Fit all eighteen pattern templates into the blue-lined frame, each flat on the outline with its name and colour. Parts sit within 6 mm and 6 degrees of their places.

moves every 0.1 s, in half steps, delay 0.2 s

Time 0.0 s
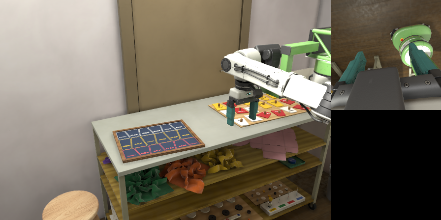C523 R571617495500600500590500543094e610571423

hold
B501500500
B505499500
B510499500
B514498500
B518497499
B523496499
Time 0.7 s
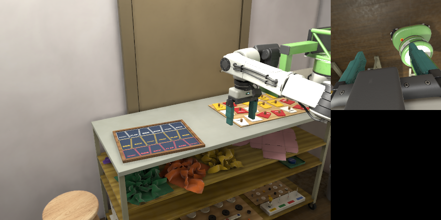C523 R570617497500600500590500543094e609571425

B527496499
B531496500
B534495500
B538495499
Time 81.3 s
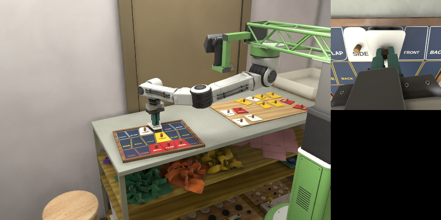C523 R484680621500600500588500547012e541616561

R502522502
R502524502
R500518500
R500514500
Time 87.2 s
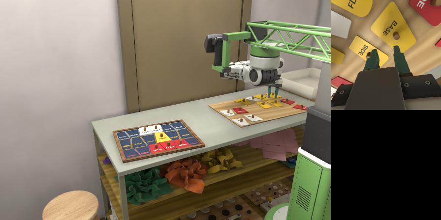C523 R681676704500600500596500474033e600622691

hold
hold
hold
R500510500
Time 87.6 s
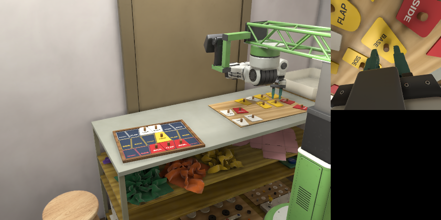C523 R687678706500600500596500471033e606623692

R502520500
R500528500
R500530500
R500524500
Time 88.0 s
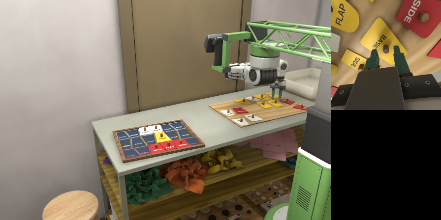C523 R688680706500600500596500471033e606624692

R500514500
R500506500
hold
hold
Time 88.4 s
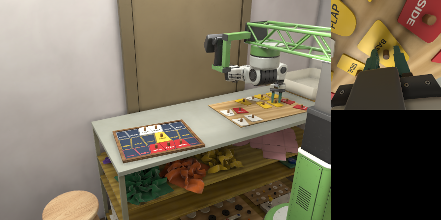C523 R687685706500600500596500471033e606627691

hold
R500500500500500500467
hold
hold
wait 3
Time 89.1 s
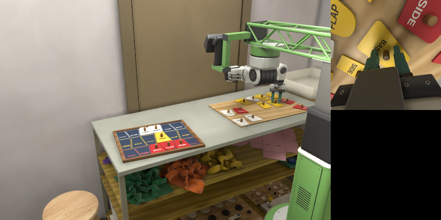C523 R687686707500600500596500471031e606627691

hold
hold
hold
hold
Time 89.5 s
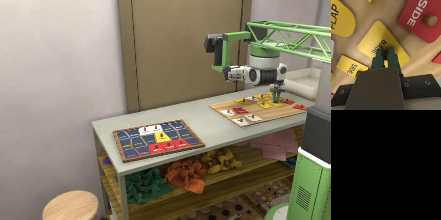C523 R687686707500600500596500471012e606627691

R500488498
R498474498
R492460499500498500500e493474505
R481452497500492500500
R456454490500480500500
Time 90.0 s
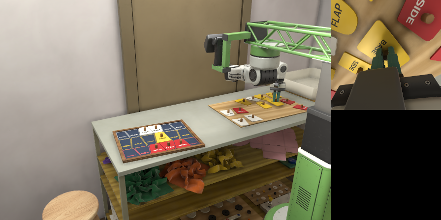C523 R687682706500600500596500472012e606626691

R433462486500468500500
R416476482500462500500
R410490477498458502500e416502468
R405500476498456502500e413506461
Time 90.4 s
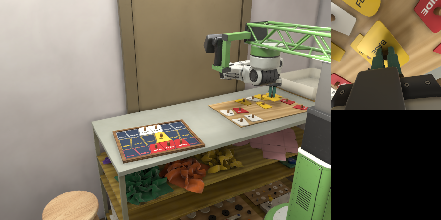C523 R676673704501600501599499489012e597622690

R407500474500456500500e412510453
R409500471500456500500e413514446
R409498471498456500500e416510442
R408500469498456500500e420504437
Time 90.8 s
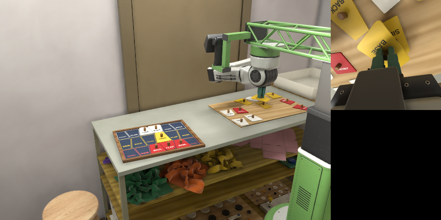C523 R656673699500600501598499521012e578624681

R408500467500458502500e417478436
R410500465500458502500e421474431
R411498463498456500500e428490422
R411498461498456500500e430504411
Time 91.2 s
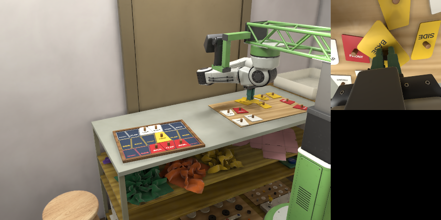C523 R636673692500600501586500551012e561624668

R411498461500456500500e439506406
R413500459500456500500e442506400
R414500456500458500500e450506394
R416498454500458500500e457502391
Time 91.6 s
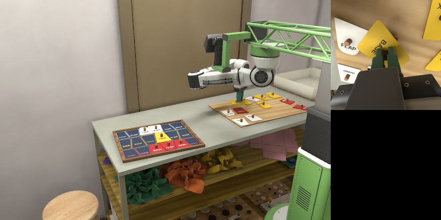C523 R617673684500600500565500576012e545623649

R416498452498456500500e463502386
R418500450498456500500e470500385
R420500449500456500500
R419498447500456502500
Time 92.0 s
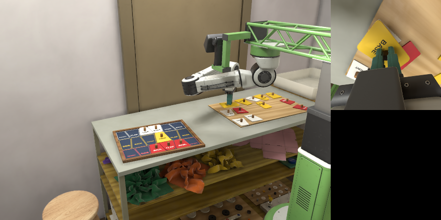C523 R599673674501600500537500593012e536624626

R419498446498456502500
R423500443498458500500
R423500443500458500500e513494383
R424500441500456500500e519492386
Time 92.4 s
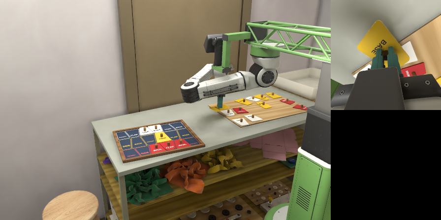C523 R582673663500600500505500600012e533624600

R426498438500456500500e526492391
R428498436500456500500
R428498436500456500500
R428500436498456500500
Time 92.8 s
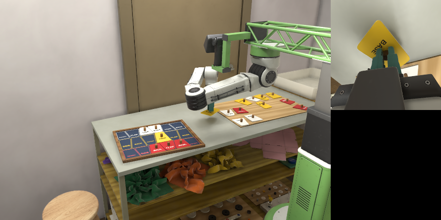C523 R565673650500600500472500596012e537624575

R429500434498458502500
R433500431500458502500e545492426
R433500431500456500500e546492428
R435500429500456500500
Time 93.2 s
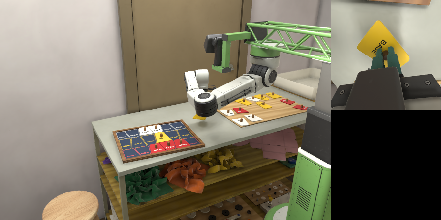C523 R550673636500600500443500582012e546624556

R436502427500456500500
R438510426498456500500
R441518430498458500500
R450522439500464502500e534506471
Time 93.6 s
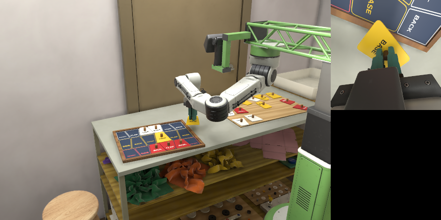C523 R536674620500600501419500559012e556623542

R460522449500472502500e527506478
R475518467500482500500e516504487
R487514484500490500500
hold
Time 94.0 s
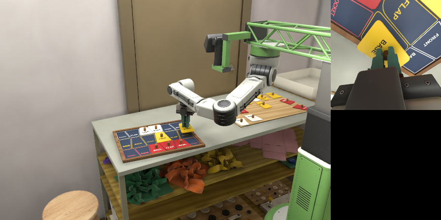C523 R526679608500600500407500538012e563625535

hold
hold
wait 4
R500512500
R500522498
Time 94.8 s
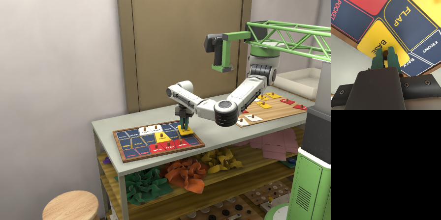C523 R525680607500600500406500535012e564626534

R500524498
R498518500
R498514500
R500508500
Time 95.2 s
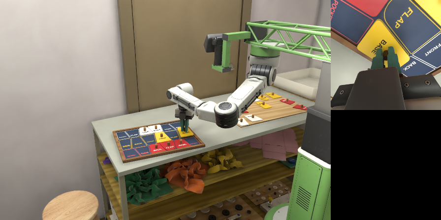C523 R525684607500600500406500535012e565628534

hold
hold
R502502500500500500521
hold
hold
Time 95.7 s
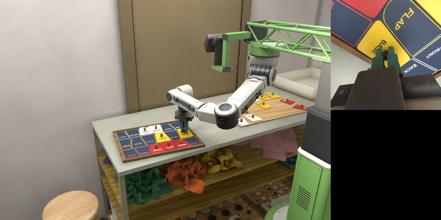C523 R525685607500600500406500535012e565629535

R500502500
hold
hold
hold
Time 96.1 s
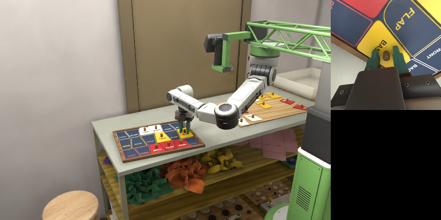C523 R525686607500600500406500535033e565629534

hold
R500488500
R502474502
R507462507500502500500
R515454516500506500500
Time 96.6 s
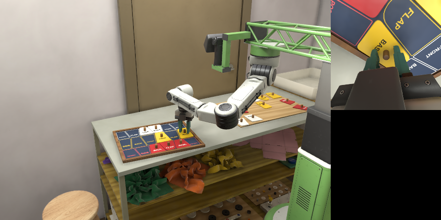C523 R525684607500600500406500535033e565629534

R534454535500512500500e477474512
R553462557500520500500e467478523
R567478571500524500500e461492536
R574492576500526500500e457504549
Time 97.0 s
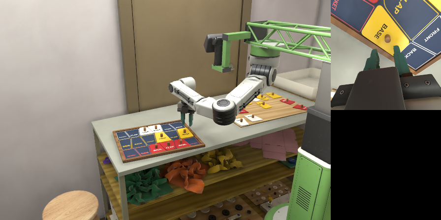C523 R530675612500600500409500541033e563624535

R579498579500526500500e452508558
R579500579500526498500e449510564
R578500577500526498500e447508577
R578500575500528500500
